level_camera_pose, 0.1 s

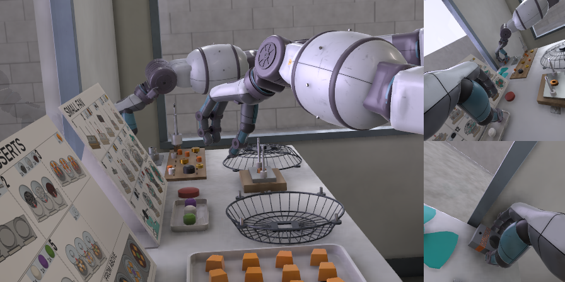R -304 337 1630, -15 99 1, -98 -15 9, 50, tips 21 23 153, 34 94 155, 10 94 154. L 13 240 1167, -24 94 25, 66 34 -67, 40, tips 22 -28 153, 30 -88 154, 6 -88 154. Base. Camera 386, -1 20 98, 100 5 0
R424584658485599501402485509050t500500500i500500500m500500500 L503560542476594525566534433040t500500500i500500500m500500500 B500500500

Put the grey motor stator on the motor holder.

R425579657484599501402484509036t502529493i499485497m499487496 L504560542476594525566535433040i500501500m500501500
